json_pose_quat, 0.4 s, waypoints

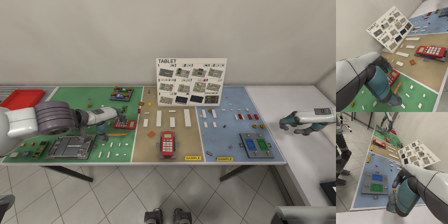R 415 -578 136, 1 0 -100, 43 90 1, 12, tips 24 35 133, 26 80 135, 9 54 93. L 421 254 138, 0 0 -100, -86 51 0, 94, tips 22 -1 153, 30 -115 155, 6 -115 155. Base. Head 0 53. Camera 122 0 667, 60 0 -80, 0 -100 0
{"right": {"position": [0.415, -0.578, 0.136], "rotation": [0.003, 0.218, 0.976, 0.002], "gripper": 0.012, "thumb": [0.024, 0.035, 0.133], "index": [0.026, 0.080, 0.135], "middle": [0.009, 0.054, 0.093]}, "left": {"position": [0.421, 0.254, 0.138], "rotation": [0.003, -0.494, 0.870, 0.000], "gripper": 0.094, "thumb": [0.022, -0.001, 0.153], "index": [0.030, -0.115, 0.155], "middle": [0.006, -0.115, 0.155]}, "base": [0.000, 0.000, 0.000], "head": [0.001, 0.921]}

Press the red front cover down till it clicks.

{"right": {"position": [0.414, -0.578, 0.136], "thumb": [0.024, 0.036, 0.133]}, "left": {"position": [0.420, 0.257, 0.138], "rotation": [0.003, -0.490, 0.872, 0.000], "middle": [0.006, -0.116, 0.155]}}
